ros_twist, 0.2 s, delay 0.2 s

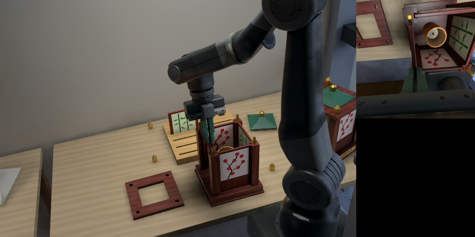R 335 163 233, -26 1 -96, -5 -100 0, 5. Camera -479 452 899, 80 -20 -56, -31 -95 -10

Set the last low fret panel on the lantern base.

twist: {linear: {x: 0.002, y: 0.001, z: -0.191}, angular: {x: 0.00, y: 0.00, z: 0.00}}
gripper: {position: 0.000}
